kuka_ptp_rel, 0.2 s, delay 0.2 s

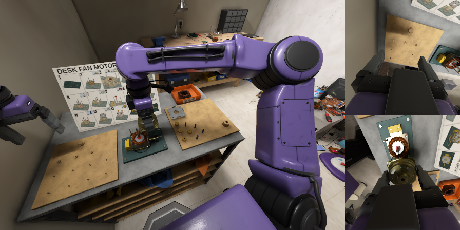R joints 138 26 68 101 -16 -104 10, 427 -57 153, 0 -1 -100, 100 -6 0, 75. L joints 170 13 6 97 12 -89 34, 478 269 177, 0 0 -100, 0 -100 0, 94. Torso joints 610. Base. Head -23 46. Camera 124 -31 477, 64 -27 -72, -39 -92 0

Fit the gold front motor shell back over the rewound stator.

R: PTP_REL {A1 -0.62, A2 -0.36, A3 -0.47, A4 0.89, A5 -1.42, A6 1.82, A7 -0.11}
R: GRIP(65.4)
L: PTP_REL {A1 0.04, A2 0.09, A3 -0.06, A4 0.05, A5 -0.05, A6 0.04, A7 -0.07}
